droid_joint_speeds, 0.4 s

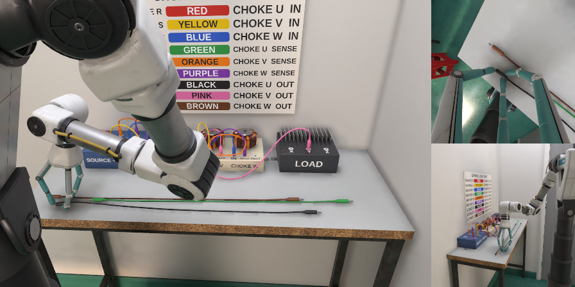R joints 21 19 -59 112 35 -90 160, 404 56 15, 2 27 -96, -9 -96 -28, 22, tips 0 -29 200, 11 6 201, -9 5 201. Torso joints 543. Base. Camera -383 -293 616, 86 -10 -50, -14 -99 -3

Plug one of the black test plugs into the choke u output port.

[-0.18, 0.11, 0.21, 0.07, 0.15, 0.29, -0.22, 0.88, 0.000, 0.000, 0.000, -0.006, -0.002, -0.003, -0.005, 0.003, -0.002, 0.000, 0.000, 0.000, 0.000]
